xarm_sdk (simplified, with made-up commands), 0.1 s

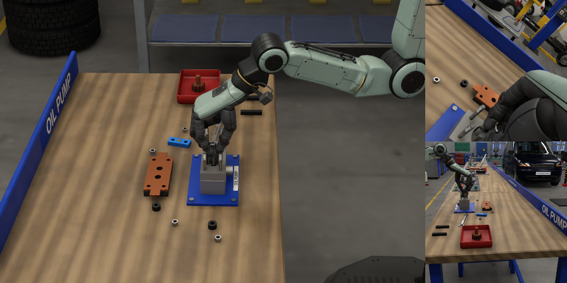R 553 132 934, 0 0 -100, 100 5 0, 3, tips 20 44 148, 31 66 150, 8 68 150, -13 51 67. Base. Camera 471 1494 1859, 5 -83 -56, -100 -5 -2
arm.set_servo_cartesian([552.8, 132.1, 933.9, 179.9, 0.1, 92.7])
arm.set_gripper_position(25)
arm.move_thumb(19.8, 44.5, 148.0)
arm.move_index(30.9, 66.0, 149.7)
arm.move_middle(8.0, 68.0, 149.8)
arm.move_ring(-13.4, 51.3, 67.3)
base.move(0.0, 0.0, 0.0)

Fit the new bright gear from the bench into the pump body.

arm.set_servo_cartesian([552.9, 132.2, 930.6, 179.9, 0.1, 92.5])
arm.set_gripper_position(0)
arm.move_thumb(19.2, 53.0, 145.2)
arm.move_index(30.3, 63.5, 148.5)
arm.move_middle(7.7, 62.3, 147.1)
arm.move_ring(-13.3, 51.0, 67.1)
base.move(0.1, 0.0, 0.0)
